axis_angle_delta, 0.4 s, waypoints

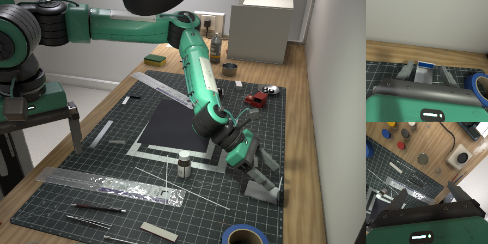R 624 117 1036, 0 0 -100, 0 -100 0, 110. L 692 616 832, 64 50 -58, 63 -78 2, 72. Camera 1121 107 1388, -73 42 -54, 49 87 1

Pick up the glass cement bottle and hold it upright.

right position: 0.0 0.0 0.0; rotation: 0.67 -0.74 -0.05 0.1
left position: -0.9 -0.6 3.3; rotation: -0.78 0.62 0.06 0.1
